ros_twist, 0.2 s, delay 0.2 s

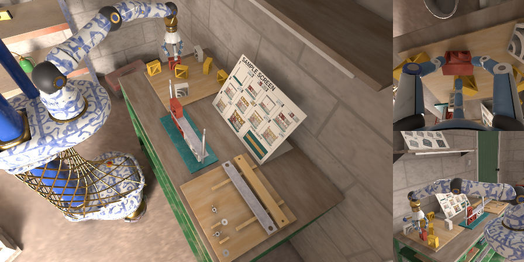R 653 227 97, -1 -6 -100, 71 -70 3, 57, tips 0 -36 147, 31 18 146, -31 18 147. Base. Camera 201 -860 992, 28 51 -81, 88 -48 0

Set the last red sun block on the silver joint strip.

twist: {linear: {x: -0.002, y: 0.003, z: -0.020}, angular: {x: 0.00, y: 0.00, z: 0.00}}
gripper: {position: 0.057}
thumb: {thumb_x: 0.000, thumb_y: 0.000, thumb_z: 0.000}
index: {index_x: 0.000, index_y: 0.000, index_z: 0.000}
middle: {middle_x: 0.000, middle_y: 0.000, middle_z: 0.000}
cmd_vel: {linear: {x: 0.000, y: 0.000}, angular: {z: 0.00}}
